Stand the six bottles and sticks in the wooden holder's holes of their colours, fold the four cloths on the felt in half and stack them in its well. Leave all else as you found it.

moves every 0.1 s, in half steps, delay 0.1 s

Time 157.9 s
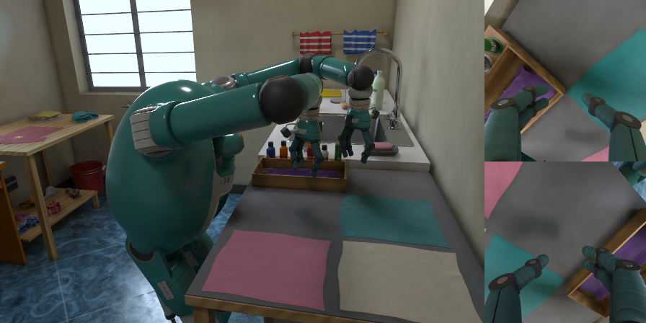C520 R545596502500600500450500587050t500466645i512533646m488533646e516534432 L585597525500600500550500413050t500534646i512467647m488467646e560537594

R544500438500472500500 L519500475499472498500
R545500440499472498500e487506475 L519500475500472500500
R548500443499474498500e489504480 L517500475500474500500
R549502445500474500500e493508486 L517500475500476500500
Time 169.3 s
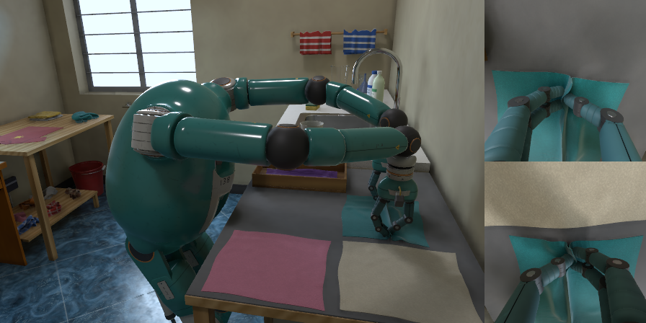C520 R589622458499600501404499527000t500504643i512517644m488514646e520557434 L601624504499600500596501472000t500506640i512491643m488491643e562553566

Ri500493498 Lt500499501i500501501m500501501
Lt500501501
R501506497m500480492 Lt500502502i500500501m500500501
Lt500503502i500499501m500499501
Lt500501501i500500501m500500501
Lt500493497i500506498m500506498
Lt500485493i500512495m500512495
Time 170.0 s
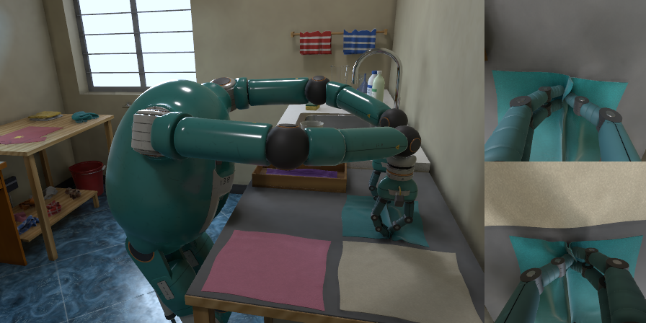C520 R589622458499600501404499527000t500504643i512517644m488514647e519557434 L601624504499600500596501472001t500508643i512491645m488491645e562553566

Lt500485493i500512495m500512495
Li500512495m500512495
Lt500485492i500513495m500512495
hold
Lm500512495
Li500513494
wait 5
L503504501
hold
hold
R501498497 L502496499
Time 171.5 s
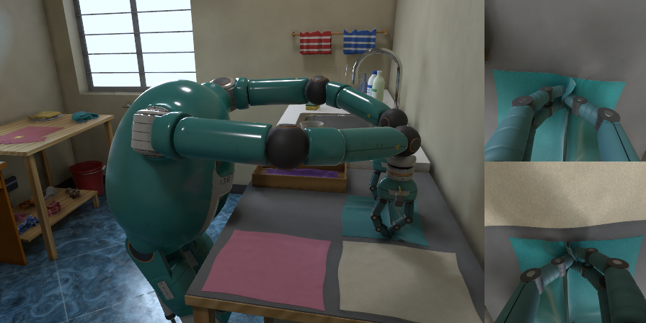C520 R589622458499600501404499527000t500504643i512517644m488514647e519557434 L601624504499600500596501472000t500506643i512492645m488493645e562553566

R501490497 L502488499
R501484497 L502480499
R500478500 L500476500m500512494
R498476501 L498474501
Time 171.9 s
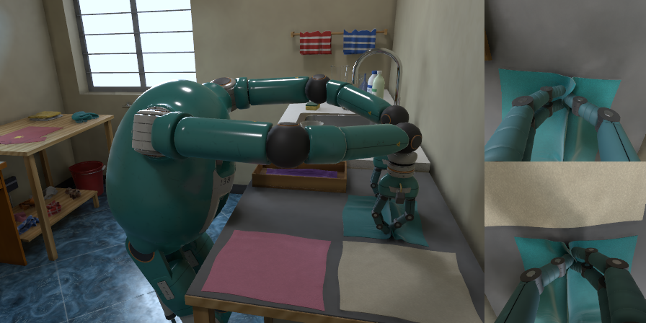C520 R589619458499600501404499527000t500504643i512517644m488513647e519555433 L602620504499600500596501472000t500506643i512492645m488493645e562551566

R498474501 L498474501
R499472498e501478502 L498474501
R499470498 L500472500
R500468500 L500466500
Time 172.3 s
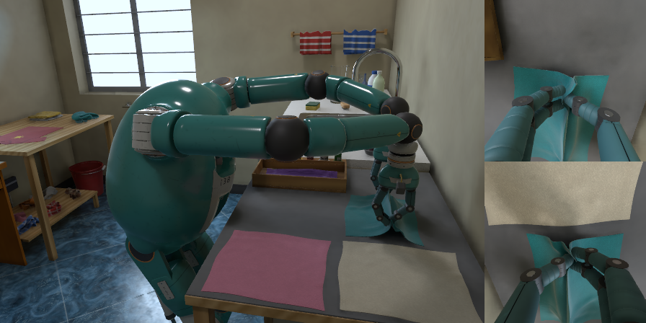C520 R589612458500600501404499527000t500504643i512517644m488513647e519551433 L601614504499600500596501472000t500506643i512492645m488493645e562547567

R498470501 L498468501
R497464499 L499464503
R496462499 L499462503
R494458502500502500500 L496456501500502500500
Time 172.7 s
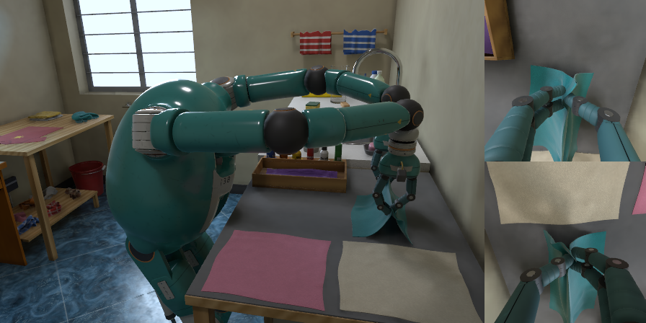C520 R588605458500600501404499527000t500504643i512517644m488513647e518547433 L601606504500600500596500472000t500506643i512492645m488493645e561543567

R492454503498504501500 L494454502500504500500
R489452504498506501500 L496452501500504500500
R485456505500506500500 L495456504500506500500
R480468505500508500500 L494466502500508500500
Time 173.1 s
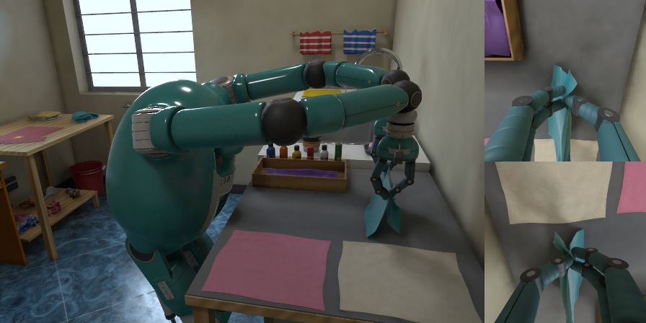C520 R586594459500600500405500531000t500504643i512517644m488513647e517542432 L600595504500600500595500469000t500506643i512492645m488493645e561538568

R479478505501510502500e488480485 L494478502500510500500
R475486508501512502500 L494486502500512500500
R470492512500514500500 L493490504500514500500
R464492519500518500500 L493492504500518500500
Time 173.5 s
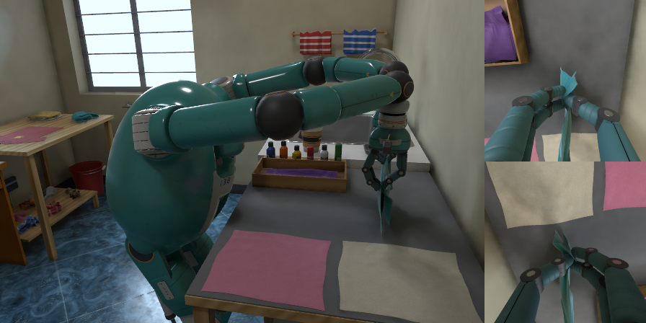C520 R580591461500600500408500540000t500504643i512517644m488513647e514539428 L599591505500600500592500460000t500506643i512492645m488493645e561536569

R459492523501522502500 L492494507500522500500
R456494526501526502500 L492496509501526502500
R453494529500528500500 L490496508501528502500
R450496534500528500500 L489496506500528500500
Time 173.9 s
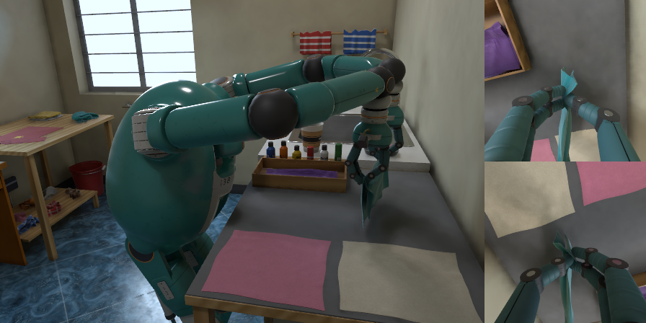C520 R571589467500600500417500556000t500504643i512517644m488513647e511537423 L597590506499600500583500444000t500506643i512492645m488493645e561536572

R449496537501530502500e489482493 L487494506500530500500
R448498539501532502500 L487496506500532500500
R449498541501532502500 L485498505500532500500
R451500542501532502500 L484502503500530500500
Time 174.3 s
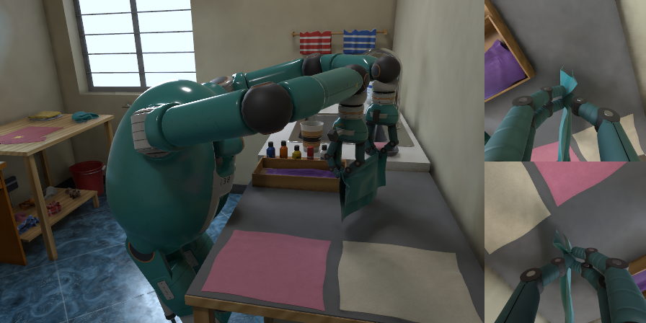C520 R560589475500600500433500574000t500504643i512517644m488513647e509534421 L593589508500600500567500426000t500506643i512492645m488493645e561535575

R453498542501532502500 L484498503500530500500
R455498541501530502500 L482498504500530500500
R459500540500528500500 L482500504500528500500
R461500539500526500500e503482514 L482500502500526500500t500485492
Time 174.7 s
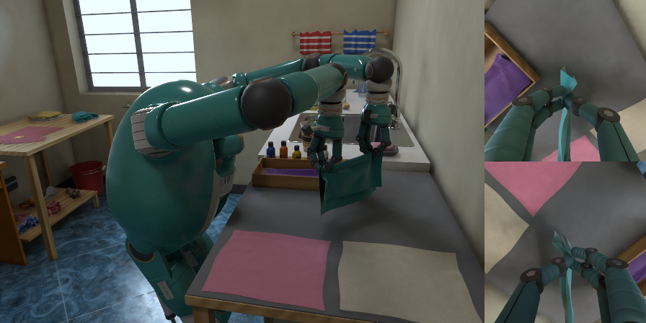C520 R550588484500600500451500587000t500504643i512517644m488512647e509531423 L590589508500600500548500412000t500506643i512492645m488493645e561535577

R462500538501524502500 L482500502501524502500m500512495
R463500540501524502500 L480500505501524502500
R466502541500526500500 L480502505500524500500
R467500541500526500500 L480500503500524500500
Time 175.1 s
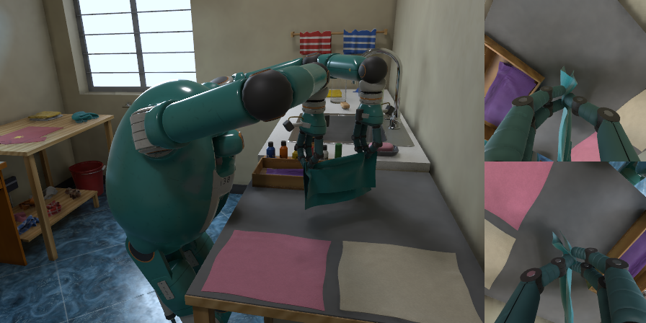C520 R542588493500600500469500595000t500504643i512517644m488512647e510528426 L585589509500600500531500405000t500506643i512492645m488493645e561535580

R467500539499524503500 L478498503500524500500
R469500538501522502500 L478500503500524500500
R469500540500522500500 L478500503500522500500
R471500538500522500500e507482527 L478500503500520500500
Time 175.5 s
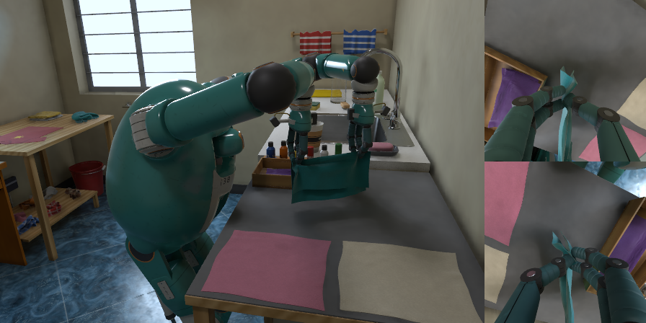C520 R535588502500600500486500599000t500504643i512517644m488512647e512526432 L580589510500600500514500401000t500506643i512492645m488493645e561535582

R474500536500520500500e508480529 L477500506500520500500e497492510
R474500536500520500500 L477500508501520502500
R474500536500518500500 L477498508501518502500
R478500533501516502500 L477500506500516500500
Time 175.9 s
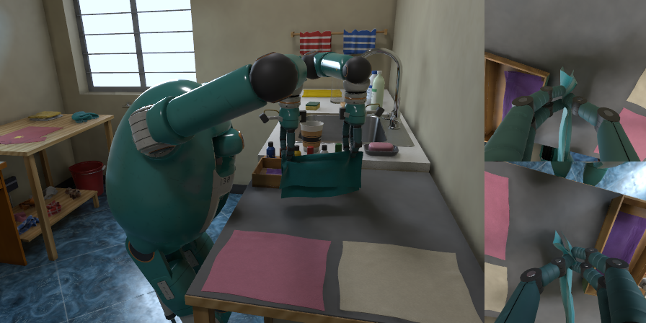C520 R529588510500600500501500600000t500504643i512517644m488512646e514522438 L575589511500600500499500400000t500506643i512492645m488494645e560534584

R479500532501516502500 L477502508500516500500
R479502531500516500500 L478502510500514500500
R480502528500514500500 L480500509500512500500
R480502528500512500500 L479502507500512500500
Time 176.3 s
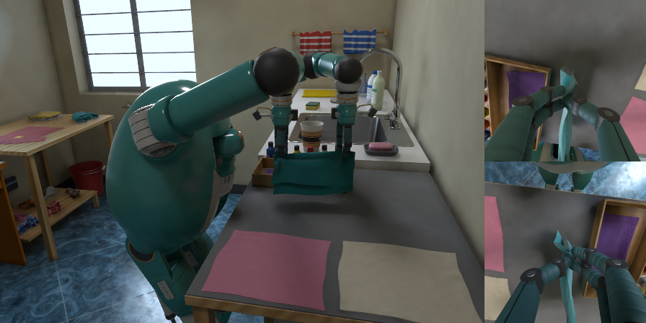C520 R525589517500600500513500599000t500504643i512517644m488512646e515520444 L570589513500600499488500401000t500506643i512492645m488494645e560534587

R482504527500510500500 L480504509501512502500
R484504527500510500500 L482504510501510502500
R485504524500510500500 L484504510500510500500
R486504522500508500500 L484504508500508500500
